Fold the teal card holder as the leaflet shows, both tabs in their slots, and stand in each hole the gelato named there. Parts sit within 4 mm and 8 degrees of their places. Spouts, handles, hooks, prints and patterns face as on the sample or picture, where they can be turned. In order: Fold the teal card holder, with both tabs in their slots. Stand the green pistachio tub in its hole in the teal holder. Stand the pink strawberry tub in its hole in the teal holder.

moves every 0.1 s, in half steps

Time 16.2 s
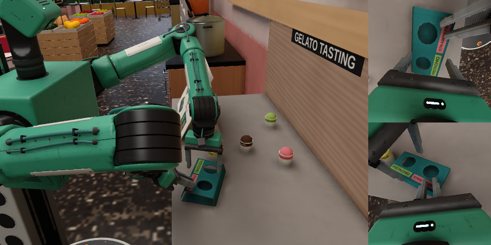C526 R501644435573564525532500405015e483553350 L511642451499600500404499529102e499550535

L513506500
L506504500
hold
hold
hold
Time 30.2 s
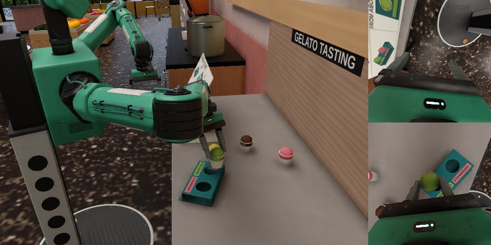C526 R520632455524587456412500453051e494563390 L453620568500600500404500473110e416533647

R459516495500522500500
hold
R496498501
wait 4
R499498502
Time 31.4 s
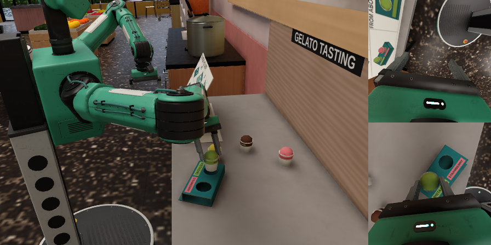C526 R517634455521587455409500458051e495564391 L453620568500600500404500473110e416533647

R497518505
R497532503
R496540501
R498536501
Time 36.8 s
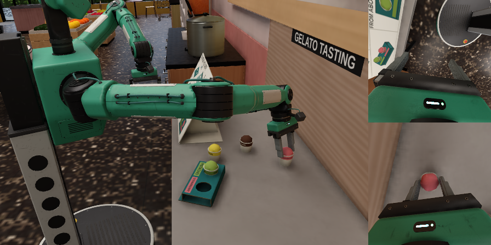C526 R587646474515597478418500443051e515568422 L453620568500600500404500473110e416533647

R498498501500500500496
hold
hold
hold
R482480487502514499500
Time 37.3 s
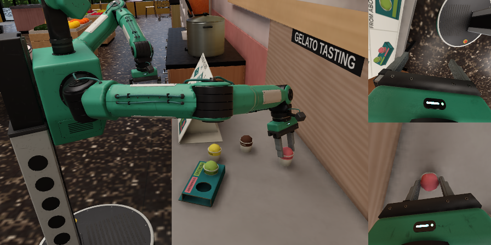C526 R587646474515597479418500443051e515568423 L453621568500600500404500473110e416533647

R464460471502530499500
R450446458500540500500
R439444453500546500500e477474457
R432450451500550500500
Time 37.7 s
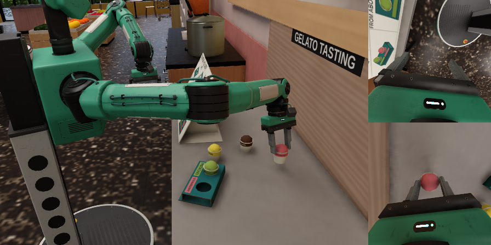C526 R579638468510597476407500463051e510564413 L453620568500600500404500473110e416533647

R427454450500550500500
R423462451501550502500
R420468453501550502500
R417476451499550502500
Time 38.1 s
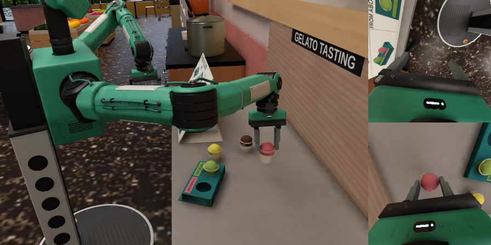C526 R562629456500597475400501504051e502563399 L453620568500600500404500473110e415533647

R416480454499550502500
R414486456500550500500e455508446
R412490457500550500500
R409494460501550502500
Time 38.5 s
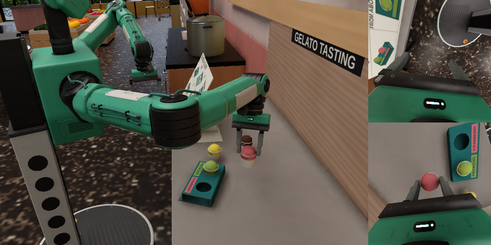C526 R544626446491597477408501540051e491565386 L453620568500600500404500473110e416533647

R410500462501550502500
R411506466501550502500
R409512468501550502500
R411518472499550502500
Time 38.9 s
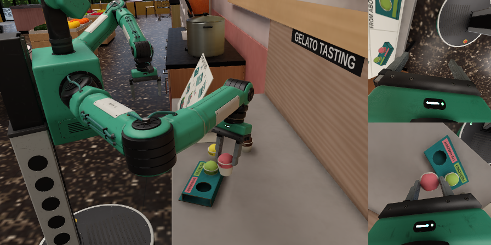C526 R527627439483597481426500567051e477573375 L453620568500600500404500473110e416533647

R413524480498548501500
R428526490500540500500
R447522497501530502500
R471512500501516502500
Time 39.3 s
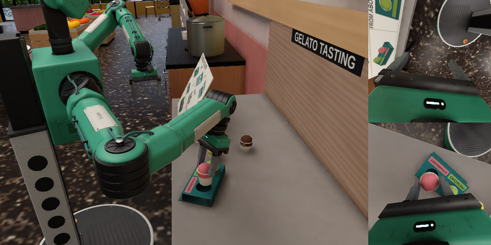C526 R510632435478597487451500587051e466579368 L453620568500600500404500473110e416533647

hold
hold
hold
R498508501
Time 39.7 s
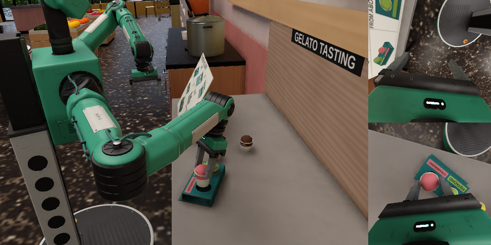C526 R508634435476597488455500589051e465579367 L453621568500600500404500473110e416533647

R501520502
R501532502
R499540502
R498538501
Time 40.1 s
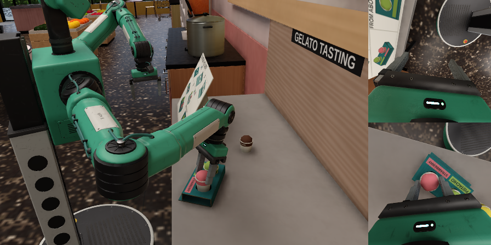C526 R509641435476596488455500589051e466579368 L453621568500600500404500473110e416533647

R498528501
R498518501
R498510501
R498506501
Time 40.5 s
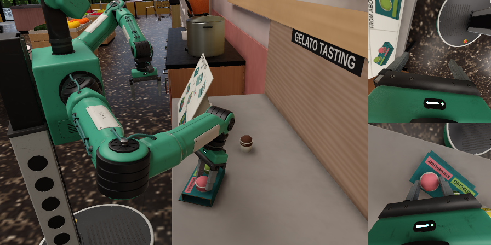C526 R509645435476596488455500589051e467579368 L453620568500600500404500473110e416533647

hold
hold
hold
R498498501
hold
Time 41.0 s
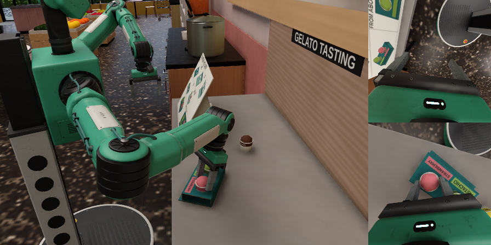C526 R509645435476596488455500589051e467579368 L453621568500600500404500473110e416533647

hold
hold
R498498501500500500516
hold
